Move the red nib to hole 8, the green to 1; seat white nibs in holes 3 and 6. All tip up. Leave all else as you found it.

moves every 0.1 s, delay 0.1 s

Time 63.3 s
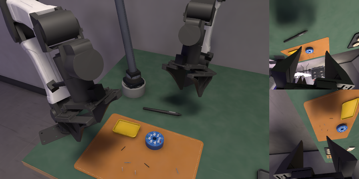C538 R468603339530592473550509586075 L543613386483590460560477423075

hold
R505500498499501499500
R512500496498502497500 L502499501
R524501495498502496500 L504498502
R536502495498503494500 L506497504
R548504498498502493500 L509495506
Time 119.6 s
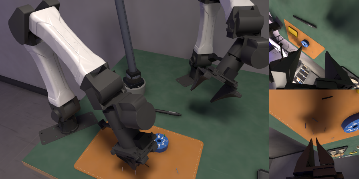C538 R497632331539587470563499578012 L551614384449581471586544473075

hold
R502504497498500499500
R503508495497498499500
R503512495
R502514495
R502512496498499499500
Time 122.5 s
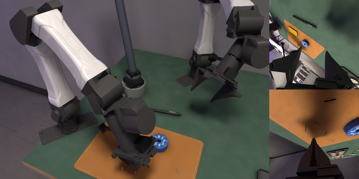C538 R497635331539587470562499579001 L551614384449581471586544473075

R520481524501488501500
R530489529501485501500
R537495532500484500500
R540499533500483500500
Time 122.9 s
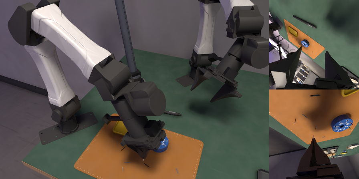C538 R504628338543587475552499586001 L551614384449581471586544473075

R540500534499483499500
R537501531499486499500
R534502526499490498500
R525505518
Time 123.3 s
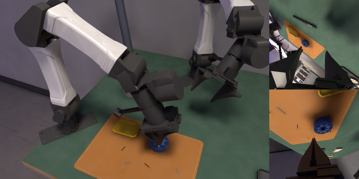C538 R515629349546587484535499594001 L551614384449581471586544473075

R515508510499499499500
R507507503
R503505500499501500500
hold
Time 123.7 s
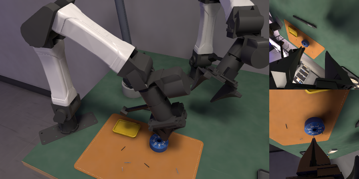C538 R519631353546587486531499595001 L551614384449581471586544473075

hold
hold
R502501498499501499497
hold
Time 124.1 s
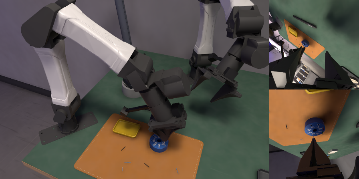C538 R519631353546588485531499595001 L551614384449581471586544473075

hold
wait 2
R502499496500506499500
R503498494499510499500
R503499494
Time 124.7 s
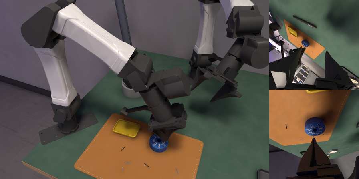C538 R519632353546587485532500595001 L551614384449581471586544473075

R503501496
R502504497
R502506497
R501506498500502499500
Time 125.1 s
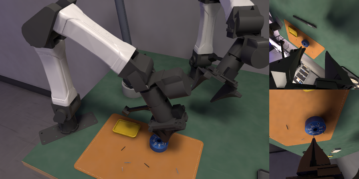C538 R520632352545587482538500593001 L551614384449581471586544473075

hold
hold
hold
hold
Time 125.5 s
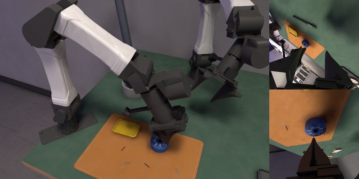C538 R520633352546587481539500592001 L551614384449581471586544473075

R501501500
R501500500501502499500
R501501501
R501502501
R501503501
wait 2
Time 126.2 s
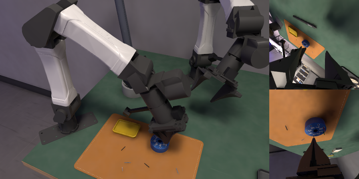C538 R520632352547586481539499592001 L551614384449581471586544473075

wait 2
R498498502
R497494502501501501500
R497492502
R498492501
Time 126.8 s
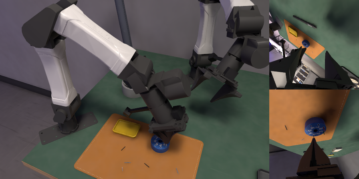C538 R520632352547586481540499592001 L551614384449581471586544473075

R498495501501501501500
hold
hold
hold
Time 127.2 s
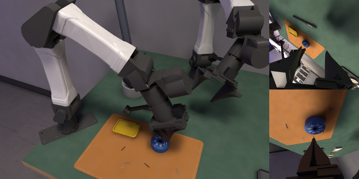C538 R520631352546587481540499592001 L551614384449581471586544473075

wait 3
R501502500500501499500
R502505500
R502507500
R503508499
R504506499
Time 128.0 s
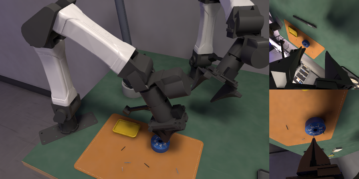C538 R520632352546587481540499592001 L551614384449581471586544473075

R503504499500500499500
hold
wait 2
R502500500
R503499499500499500500
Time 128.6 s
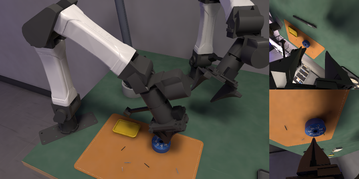C538 R520632352547586480540499592001 L551614384449581471586544473075

R504499499
hold
R501502499499499500500
R500504499
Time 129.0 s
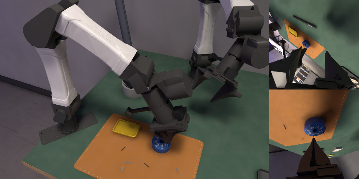C538 R521632351547586480540499592001 L551614384449581471586544473075

R500504500
R501504500
hold
hold
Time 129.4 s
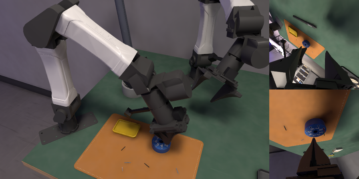C538 R521633352547586481540499592001 L551614384449581471586544473075

R501501499
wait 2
R502502498
R503504498
R502505498
hold
R500505499
